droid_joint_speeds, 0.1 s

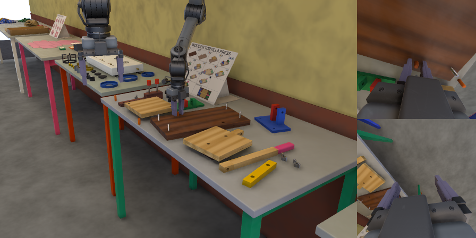R joints 32 1 2 66 0 -98 -2, 607 -267 1154, 0 0 -100, 0 -100 0, 94. L joints -17 2 -32 74 14 -59 36, 210 80 862, -1 0 -100, 29 -96 0, 26. Torso joints 771. Base. Camera 1562 -316 1407, -89 26 -38, 28 96 0

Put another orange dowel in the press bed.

[0.00, 0.00, 0.00, 0.00, 0.00, 0.00, 0.00, 0.00, -0.16, 0.16, -0.13, 0.61, 0.19, -0.39, -0.07, 0.73, 0.000, 0.000, 0.000, 0.00]
